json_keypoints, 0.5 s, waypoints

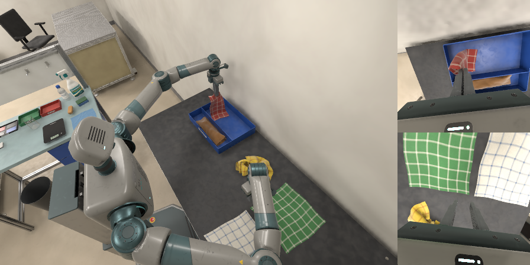R 593 -163 111, 0 0 -100, -98 -18 0, 38. L 710 563 192, 0 0 -100, 17 -98 0, 2. Base. Camera 320 -497 1150, 12 63 -77, 93 -35 -13
{"right": {"points": [593.0, -162.3, 231.1, 621.3, -157.6, 111.0, 564.0, -167.8, 111.2]}, "left": {"points": [710.1, 563.1, 312.4, 711.9, 552.0, 192.4, 708.0, 574.1, 192.4]}, "base": [0.0, 0.0, 0.000]}

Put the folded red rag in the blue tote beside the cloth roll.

{"right": {"points": [593.0, -162.7, 230.7, 621.3, -157.8, 110.6, 564.0, -168.1, 110.8]}, "left": {"points": [694.1, 626.4, 245.3, 695.8, 616.7, 125.3, 692.3, 636.4, 125.3]}, "base": [0.0, -0.1, 0.000]}
